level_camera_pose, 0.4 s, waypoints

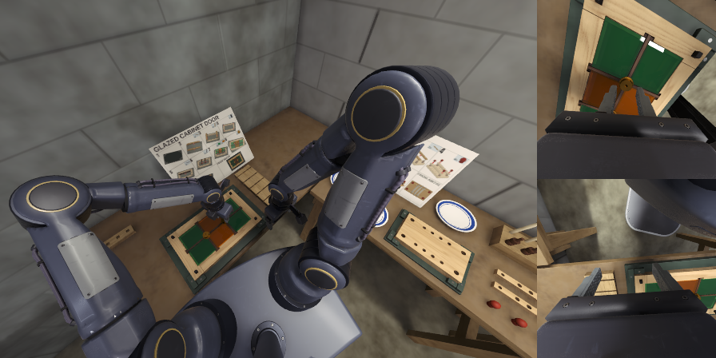R 42 633 276, 0 100 0, -72 0 -70, 91. L -193 705 308, -1 100 1, 90 1 -44, 34. Base. Camera 767, 0 81 58, 100 0 0
R510658319500600500428500430091 L452676327499600501590501456034 B500500500

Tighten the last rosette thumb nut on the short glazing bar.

L447662320499600500600501503080
